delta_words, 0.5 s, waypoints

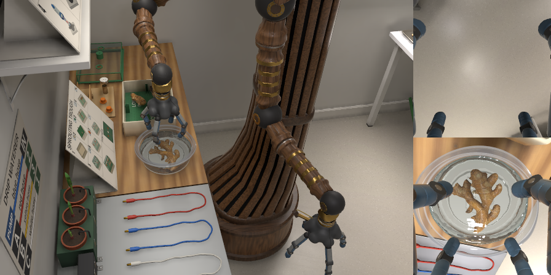R -146 1220 1328, 0 100 0, 95 0 -32, 117, tips 0 -68 179, 68 0 178, 0 68 179, -68 0 179. L 449 1423 897, 0 100 0, -21 0 98, 195, tips 0 110 179, 110 0 179, 0 -110 179, -110 0 179. Base. Camera 2138, 2 69 73, 100 -2 0

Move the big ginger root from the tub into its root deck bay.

R left 8 down 1 away 9 tipaway 0 open 1t500500500i500500500m500500500r500500500 L right 0 tipaway 0 B500500500
